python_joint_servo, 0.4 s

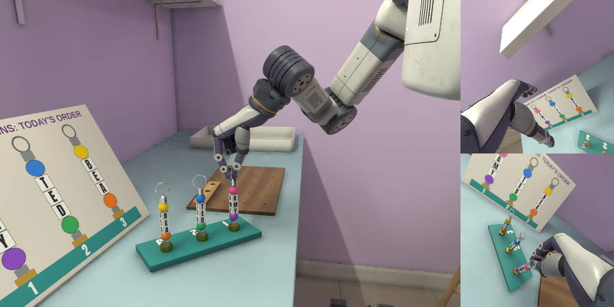R joints 27 31 -58 130 5 -104 71, 421 -101 144, 0 1 -100, 98 -17 0, 0, tips 16 45 124, 24 53 124, 8 52 125, -10 41 58, -21 40 53. L joints 102 10 -71 76 62 -97 61, 625 -19 495, 0 0 -100, -100 0 0, 96, tips 15 12 123, 21 -106 124, 4 -106 125, -13 -107 122, -28 -104 102. Torso joints 790. Camera 281 565 364, 21 -94 -26, -98 -21 -2
right.servo_j([0.475, 0.538, -1.004, 2.274, 0.093, -1.811, 1.247])
right.gripper.move(0.000)
right.move_thumb(0.016, 0.045, 0.124)
right.move_index(0.024, 0.053, 0.124)
right.move_middle(0.008, 0.052, 0.125)
right.move_ring(-0.010, 0.041, 0.058)
right.move_little(-0.021, 0.040, 0.053)
left.servo_j([1.772, 0.174, -1.239, 1.334, 1.085, -1.690, 1.057])
left.gripper.move(0.096)
left.move_thumb(0.015, 0.012, 0.123)
left.move_index(0.021, -0.106, 0.124)
left.move_middle(0.004, -0.106, 0.125)
left.move_ring(-0.013, -0.107, 0.122)
left.move_little(-0.028, -0.104, 0.102)
torso.move(0.790)

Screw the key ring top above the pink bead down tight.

right.servo_j([0.474, 0.495, -1.005, 2.255, 0.052, -1.888, 1.284])
right.gripper.move(0.020)
right.move_thumb(0.015, 0.026, 0.124)
right.move_index(0.025, 0.068, 0.125)
right.move_middle(0.007, 0.067, 0.125)
right.move_ring(-0.010, 0.040, 0.061)
right.move_little(-0.021, 0.040, 0.056)
left.servo_j([1.771, 0.174, -1.240, 1.334, 1.084, -1.689, 1.057])
